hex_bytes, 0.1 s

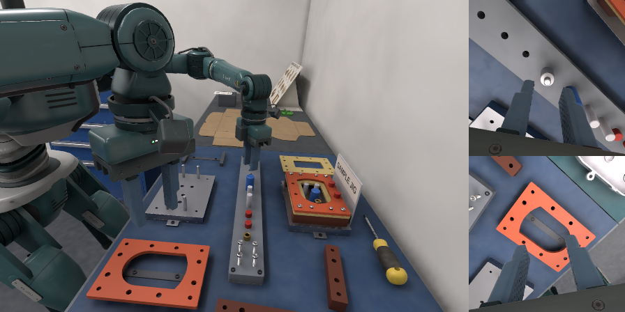R -100 214 273, 0 100 0, -66 0 -75, 40. L 58 315 614, 0 100 0, 43 0 -90, 29. Base. Camera 1202, 2 43 90, 100 -4 0

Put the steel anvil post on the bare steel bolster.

800800800800800800A2B80780280A800800800BD7800800800
